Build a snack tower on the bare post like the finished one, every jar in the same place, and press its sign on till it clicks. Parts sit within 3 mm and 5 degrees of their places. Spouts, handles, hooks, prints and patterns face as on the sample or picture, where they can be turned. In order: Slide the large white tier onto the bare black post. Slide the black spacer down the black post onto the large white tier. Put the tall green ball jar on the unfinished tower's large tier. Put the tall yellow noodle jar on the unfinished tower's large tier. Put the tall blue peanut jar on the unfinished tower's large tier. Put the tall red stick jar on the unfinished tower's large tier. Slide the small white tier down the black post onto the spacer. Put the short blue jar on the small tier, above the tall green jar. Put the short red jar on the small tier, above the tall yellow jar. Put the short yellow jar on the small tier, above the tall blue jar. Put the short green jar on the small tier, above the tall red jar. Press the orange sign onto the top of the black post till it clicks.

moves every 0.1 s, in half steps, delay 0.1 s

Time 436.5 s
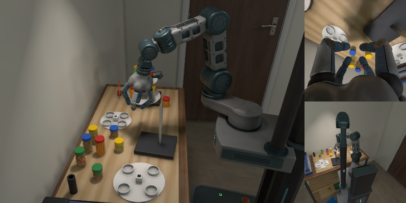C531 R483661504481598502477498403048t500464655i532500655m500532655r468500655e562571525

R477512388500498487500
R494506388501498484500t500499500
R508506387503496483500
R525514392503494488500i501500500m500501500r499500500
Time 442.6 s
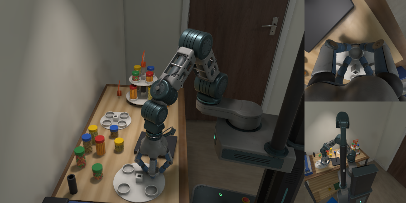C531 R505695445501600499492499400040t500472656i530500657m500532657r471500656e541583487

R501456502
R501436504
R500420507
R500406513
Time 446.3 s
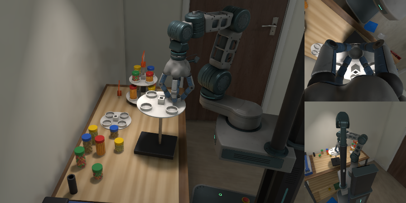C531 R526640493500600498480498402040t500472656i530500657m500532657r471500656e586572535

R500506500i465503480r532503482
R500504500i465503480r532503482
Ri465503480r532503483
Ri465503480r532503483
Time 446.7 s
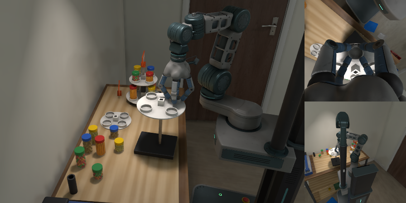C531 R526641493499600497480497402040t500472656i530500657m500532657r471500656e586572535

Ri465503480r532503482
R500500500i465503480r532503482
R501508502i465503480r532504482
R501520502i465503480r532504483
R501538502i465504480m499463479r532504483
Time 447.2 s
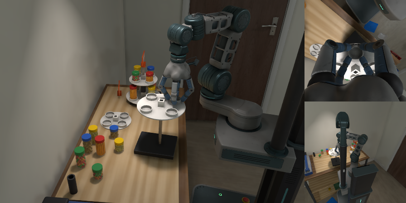C531 R526643493500600498480498402040t500472656i530500657m500532657r471500657e586572536

R502552499t500518492i465504480m499463479r532504483
R502560499i465504480m499463479r532504482
R500564500i465504480r532504482
R501566502i465504480m499463478r532504482
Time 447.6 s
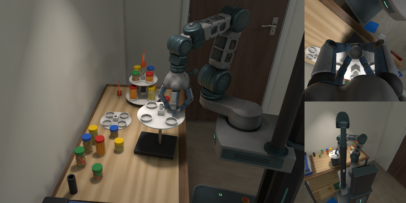C531 R526654493500600498480498402040t500472656i530500657m500532657r471500657e585572535

R500566500i465504480m499463478r532504482
R500564500i465504480r532504482e472492489
R500564500i465504480r532504482e466492488
R501564502i465504480r532504482e465496486
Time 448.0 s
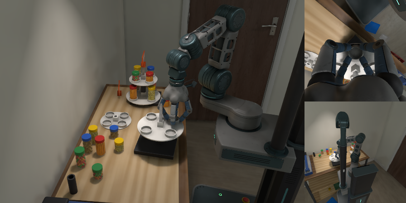C531 R526669493500600498481498402040t500472656i530500657m500532657r471500657e580570532

R501564502i465504480r532504482e465502483
R500562500i465504480r532504482e466506481
R500558500i465504480r532504482e467510479
R500546500i465504480m499463479r532504483e475512486
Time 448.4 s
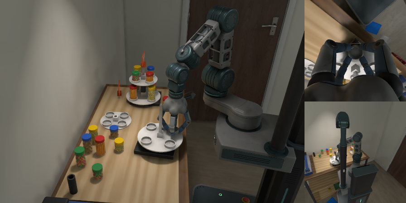C531 R526683493500600498481498402040t500472656i530500657m500532657r471500657e572570528

R501532502i465504480m499463478r532504482
R501518502i465504480m499463478r532504482
R500510500i465504480r532504483
Rt500518493i465504480r532504483
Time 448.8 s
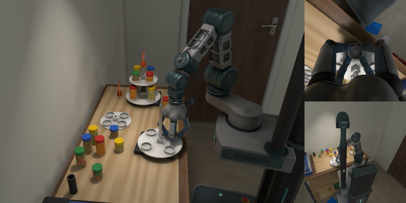C531 R526689493500600498481498402040t500472656i530500657m500532657r471500657e567572525

Ri465504480r532504483
Ri465504480m499463478r532504482
Ri465504480m499463478r532504482
R500500500500500500500t500514494i472503486m499471485r525503487
R500498500t500505498i490501496m500490496r509501497
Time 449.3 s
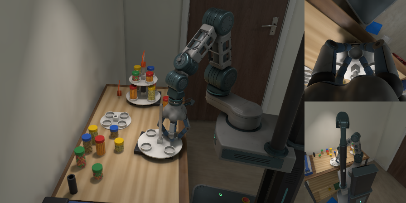C531 R526689493500600498481497402040t500472656i530500657m500532657r471500657e567572525

Rt500499500i501500500m500501500r499500500
Rt500497500i503500500m500503500r497500500
R500496500t500495500i505500500m500504500r495500500
R500490500t500492501i507500500m500506500r493500500
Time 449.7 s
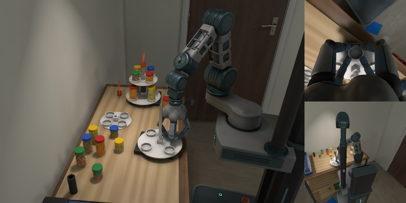C531 R526689493500600498480498402045t500470657i533500657m500534658r468500657e567572525

R500484500t500493501m500504500
R501474502i503500500
R500466507
R497464522494498499500
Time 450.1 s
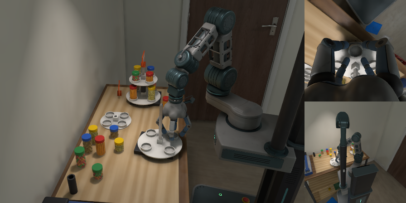C531 R526686493499600498480497402058t500462657i539500657m500539658r462500657e569572527

R493466540490498500500
R482464563486496501500
R472464573481494501500
R460468564482492503500
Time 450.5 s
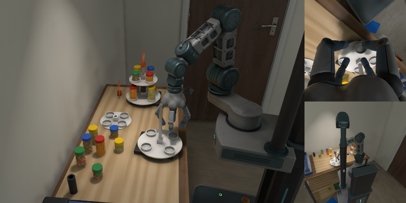C531 R525678501499600491482491402058t500462657i539500657m500539658r461500657e577571534

R452474543485494503500
R438478514488496504500
R427482492491496504500
R416484470492496506500
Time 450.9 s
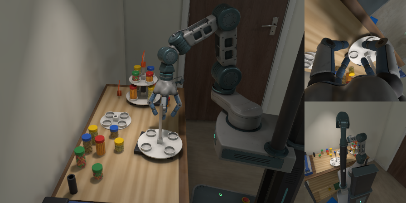C531 R515672510498598479487479403058t500461657i539500657m500539658r461500657e576571538

R409486451493498508500
R406486437494498509500
R410488429497498510500
R416490423497500510500
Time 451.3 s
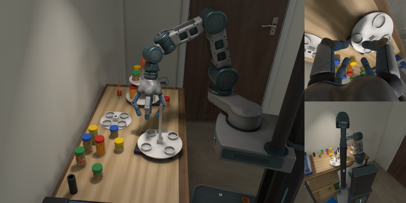C531 R496669501494596474491474404058t500461657i539500657m500539658r461500657e561574534

R421490419497500510500
R424492417497498510500e446522460
R426492413497498512500
R432494408497498512500
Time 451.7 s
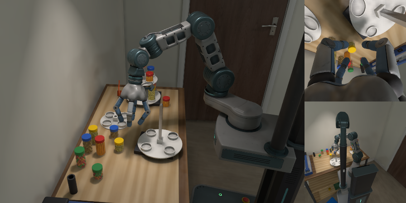C531 R478667485488595473494472404058t500461657i539500657m500539658r461500657e548578525

R435494406497498512500
R437498405497498512500
R437500405497498512500
R437502405497498512500
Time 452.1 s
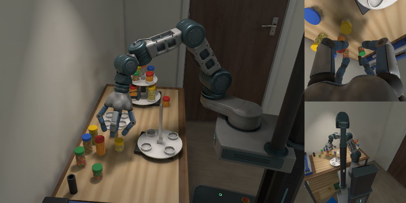C531 R464666465482594470498469405058t500461657i539500657m500539658r461500657e537582514

R437504405495498514500
R438508406495500514500
R438510406495500514500
R438512406497498512500
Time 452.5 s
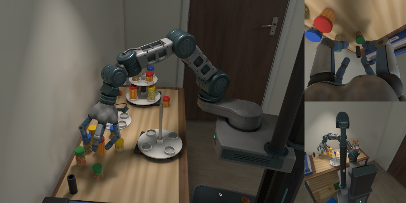C531 R450667445474591468502467406058t500461657i539500657m500539658r461500657e527589500

R439514411497498512500
R447516425497500512500
R459516441497500510500
R471514461498500507500
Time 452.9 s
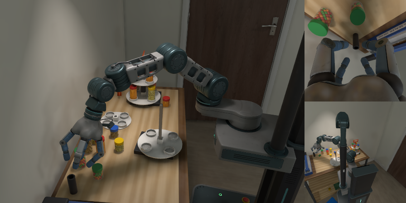C531 R438670426468588465505465406058t500461657i539500657m500539658r461500657e518598486

R482514479
R491508492
hold
hold
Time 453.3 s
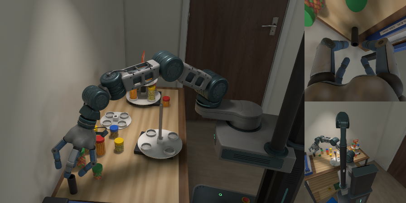C531 R433672420466587464506464407058t500461657i539500657m500539658r461500657e515603481

hold
hold
R501508502501500502500t500505500i496500500m500495500r504500500e501510504
R501516502e500510503
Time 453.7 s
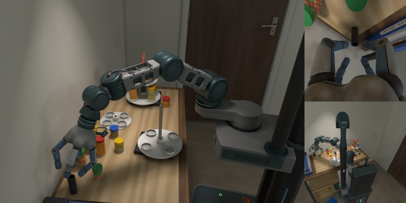C531 R433672420465587464506464407058t500461657i539500657m500539658r461500657e515602482

R501530502t500505500i496500500m500495500r504500500
R500540500t500501500i499500500m500499500r501500500
R500538500t500506498i490500497m500490497r509500497
R500530500t500501500i498500500m500498500r502500500
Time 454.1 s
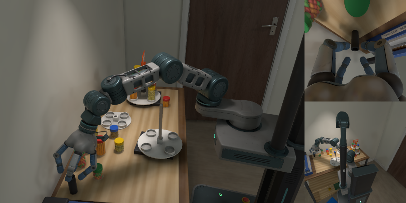C531 R433678420465587465507465407048t500467657i535500657m500534658r465500657e515605482

R500522500t500508497i488500496m500487495r512500496
R500516500t500498501i502500501m500502501r498500501
R500508500m500503501
Rr495500503
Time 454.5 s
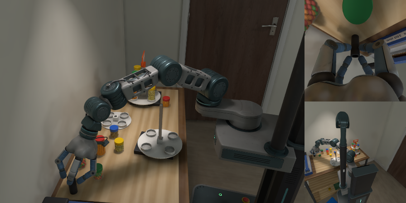C531 R433683420465587465507465407034t500472656i527500655m500526655r473500655e514607481

R500500500
Ri501500501m500502501r499500501
Rt500505500i497500501m500496501r505500500
hold
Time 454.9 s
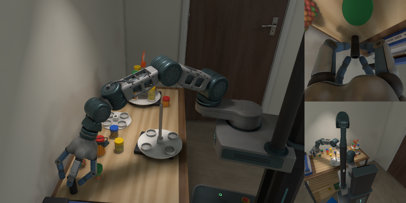C531 R433684420465587465507465407044t500468657i532500657m500532657r468500658e514607481

Rt500505500i495500500m500495500r506500500
Rt500505500i495500500m500494500r505500500
Rt500505500i495500500m500494500r505500500
Rt500505500i495500500m500494500r505500500
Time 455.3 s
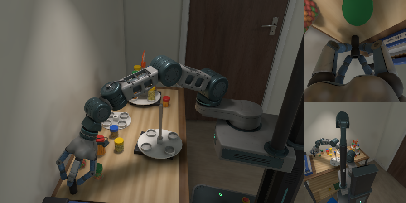C531 R433684420465587465506465407031t500475657i527500658m500525658r474500658e514607481

Rt500505500i495500500m500494500r505500500
Rt500499500i495500500m500499499r501500500
Rt500503498i494500497m500493496r506500497
Rt500507496i489500494m500487493r512500494
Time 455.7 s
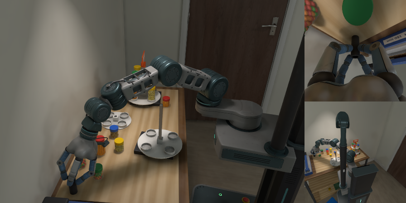C531 R433683420465587465507465407028t500477658i523500658m500524659r476500658e514607481

R500498500
R500490500t500507497m500489496
R501480502i491500496m500490496
R506464505m500492497r508500497
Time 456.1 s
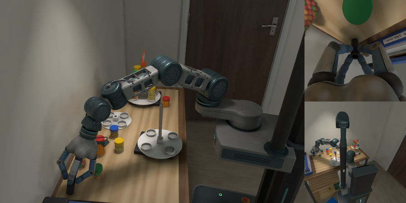C531 R433682420465587465506465407022t500478657i521500656m500520656r479500656e514607481

R515448514502498499500
R529434529503496498500
R541424542505494496500t500507497m500491496r509500496
R552420551504492495500i491499496m500490496r510499495
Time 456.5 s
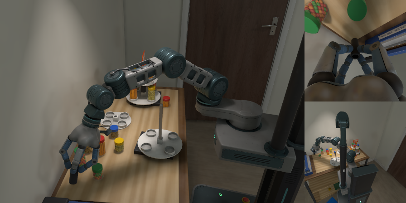C531 R438671424466588466508466406022t500479657i521500656m500520657r479500657e518600485

R559420556504492495500t500508497i489499495m500488495r511499495
R564422560505492494500t500509496i487499494m500487494r513499494
R567424560504492492500i487499494r512499494
R570428560502492493500i488499494r512499494
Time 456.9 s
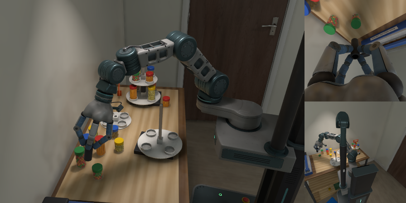C531 R450654436471589466512469406022t500479656i521500656m500520657r480500656e528588496

R569430563504492495500i488499494r512499494
R572432564502494496500
R574434563502494496500
R576440563
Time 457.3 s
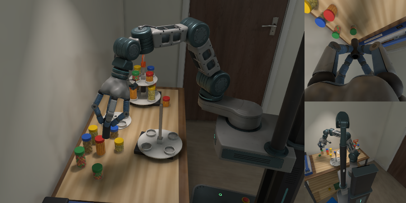C531 R465640449474591466515469406021t500479656i521500656m500520657r480500656e541578508

R579446563500496497500
R585454564i488499494r512499494
R589462566502496499500i488499494r512499494
R592470567502496499500i488499494r512499494
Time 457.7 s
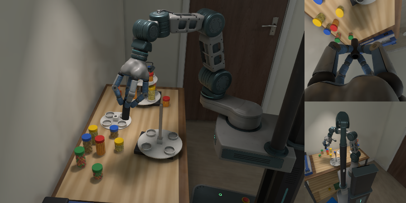C531 R482629463475591466517470406021t500479656i521500656m500520657r480500656e557572520

R593478565502496499500i488499494r512499494
R590486565i488498494r512498494
R586490559500496500500i488498494r512498494
R572496546i488498494r512498494
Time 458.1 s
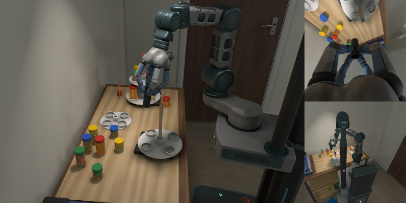C531 R501624476475591466520470406021t500479656i521500656m500520657r480500656e576570532

R555502537i488498494r512498494
R535506524i488498494r512498494
R520508513i488498494r512498494
R509506506i488498494r512498494
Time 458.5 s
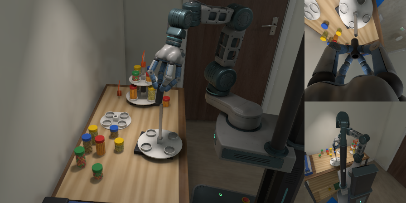C531 R511625483475591466521470407021t500479656i521500656m500520657r480500656e589571538

Ri488498494r512498494
Ri488498494r512498494
Ri488498494r512498494
Rt500509496i488498494r512498494
R500500500502500499500i488498494r512498494
R499500498505500496500i488498494r512498494
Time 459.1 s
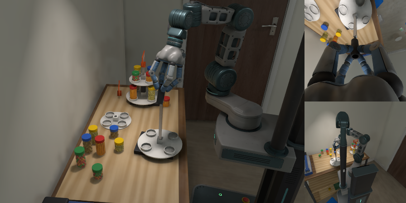C531 R512625484476591466521470407021t500479656i521500656m500520657r480500656e590571538

R499500498506500495500i488498494r512498494
R499502498505500494500i488498494r512498494
R499502498507500492500i488498494r512498494
R498502497507500492500i488497494r512497494
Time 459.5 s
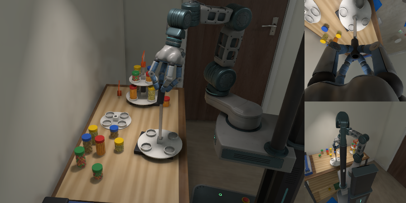C531 R512626484479593469520473406021t500479656i521500656m500520657r480500656e587570537

R498502497507500492500i488497494r512497494
R497504500507500492500i488497494r512497494
R497504500508500494500i488497494r512497494
R499504498508500494500i488497494m500488495r512497494
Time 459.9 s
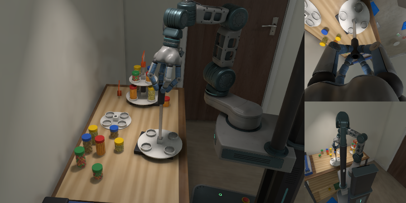C531 R512626483484595474518477404021t500479656i521500656m500520657r480500656e583570535

R500506497504500495500t500510496i488497494r512497494
R500508500502500496500i488497494r512497494
R500510500i488497494r512497494
R500510500i488497494r512497494
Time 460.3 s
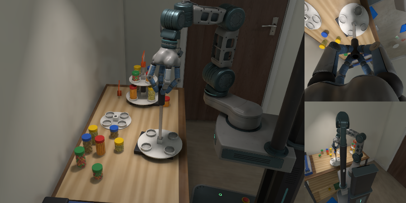C531 R512628483488597477518480404021t500479657i521500656m500520657r480500656e580570533

R500510500i488497494r512497494
R500508500i488497494r512497494
Ri488497494r512497494
Ri488497494r512497494
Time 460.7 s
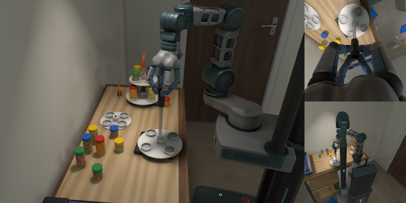C531 R512630483488597477518480404021t500479657i521500656m500520657r480500656e580570533

R500500500i488497494r512497494
Ri488497494r512497494
R500502500t500510495i488497494r512497494
R502510499i488497494r512497494
R502520499i488497494r512497494
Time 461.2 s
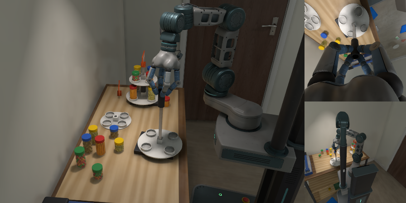C531 R512630483488597478518480404021t500479656i521500656m500520657r480500656e580570533

R500536500t500509496i488497494r512497494
R501552502i488497494r512497494
R501562502i488497494r512497494
R500564500500500503500i488497494r512497494
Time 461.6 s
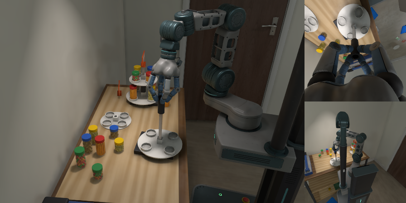C531 R512639483488597477518480404021t500479656i521500656m500520657r480500656e581570534

R500564500i488497494r512497494
R501564502i488497494r512497494
R501566502i488497494r512497494
R500564500i488497494r512497494
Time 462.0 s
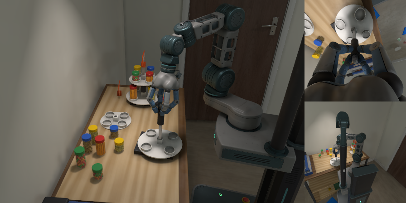C531 R512653483487597477518480404021t500479656i521500656m500520657r480500656e580570533

R500560500i488497494r512497494
R500554500i488497494r512497494
R500540500i488497494r512497494
R500526500i488497494r512497494
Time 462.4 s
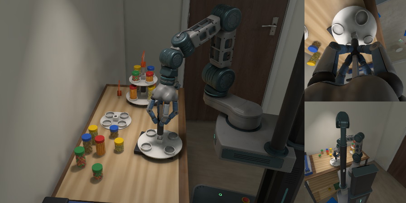C531 R512666483487597477518480404021t500479656i521500656m500520657r480500656e575570531

R500516500i488497494r512497494
R500510500i488497494r512497494
Ri488497494r512497494
Ri488497494r512497494
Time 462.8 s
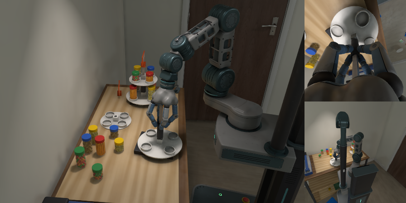C531 R512669483487597477518480404021t500479656i521500656m500520657r480500656e573570530

Ri488497494r512497494
Ri488497494r512497494
Rt500507497i491497496m500491496r509497496
Rt500502499i497499499m500497499r503499499
R500498500t500499500i501500500m500501500r499500500
Rt500497500i503500500m500503500r497500500
R500496500t500495500i505500500m500505500r495500500
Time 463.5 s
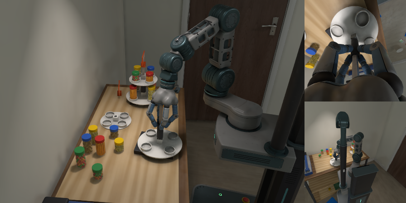C531 R512669483487597477518480404024t500478657i522500657m500522657r478500657e573570530

R500490500t500485500i515500500m500516500r485500500
R500478500t500487500i512500500m500514500r487500500
R500458500t500491501i509500501m500510500
R500438500
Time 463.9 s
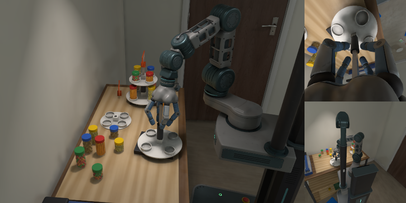C531 R512665483487597477518480404051t500464657i534500657m500535657r466500657e575570531

R500416500r498500501
R500404500i501500500e520502517
R500404500
R501416502
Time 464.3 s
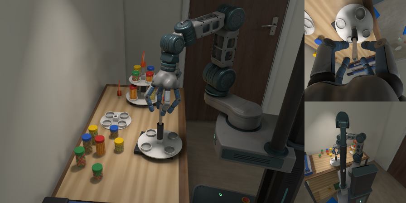C531 R512647483487596477518480404054t500463658i536500657m500537657r463500658e580570534

R496436498
R491454494502498499500
R473466487504498499500
R452474478507498500500
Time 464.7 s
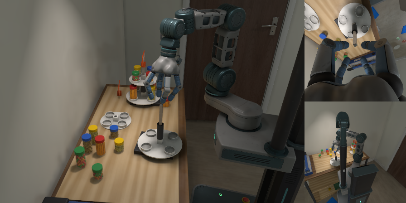C531 R511634483487597478519481404054t500463658i537500657m500537657r463500658e580570534

R428484466511496502500
R411490461514494502500
R401500457514494502500
R398512456514494502500
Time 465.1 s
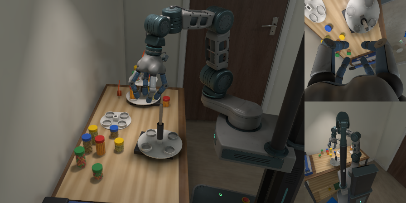C531 R495631476487598486522489403054t500463658i537500657m500537657r463500658e566571525

R399526458513494500500
R400534459511496502500
R401542461510496503500
R404548461508496501500
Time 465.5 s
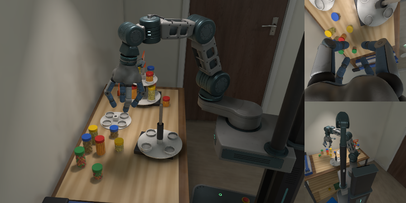C531 R473636467488599494525497403054t500463658i537500657m500537657r463500658e546576509

R407554462510496503500
R409560465510496503500
R413566467509496506500
R417570469510496507500
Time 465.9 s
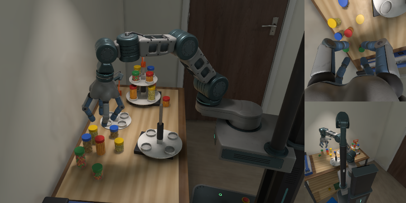C531 R454648460489599499529503404054t500463658i537500657m500537657r463500658e528586493

R423574473510496507500
R428576474510494507500
R439570481509496506500
R452558486508496507500
